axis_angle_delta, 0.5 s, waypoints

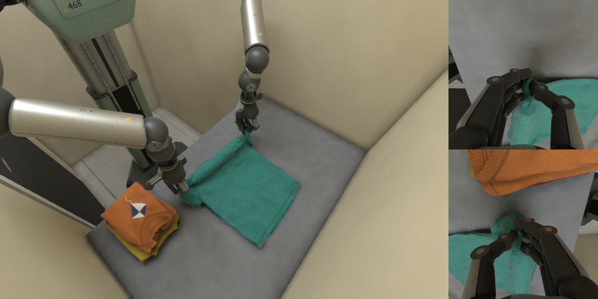R 526 -132 84, 3 0 -100, -100 0 -3, 0, tips 0 -17 143, 23 -7 143, 0 1 147, -23 -7 143. L 535 238 89, 4 -1 -100, 100 -1 4, 1, tips 0 16 143, 23 4 144, 0 -3 148, -23 6 144. Base. Camera 877 -256 785, -40 41 -82, 74 68 -2

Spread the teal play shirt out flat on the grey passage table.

right position: -1.2 0.0 -2.8; rotation: -0.40 0.83 0.38 0.1; gripper: 0.0; thumb: 0.0 0.6 -0.3; index: 0.0 0.0 0.0; middle: 0.0 -0.8 -0.4; ring: 0.0 -0.1 0.0
left position: -1.1 0.1 -2.8; rotation: -0.15 -0.99 0.07 0.1; gripper: 0.0; thumb: 0.0 -0.9 -0.3; index: 0.0 0.0 -0.1; middle: 0.0 1.0 -0.5; ring: 0.0 0.1 -0.1
base: 0.0 0.0 0.0
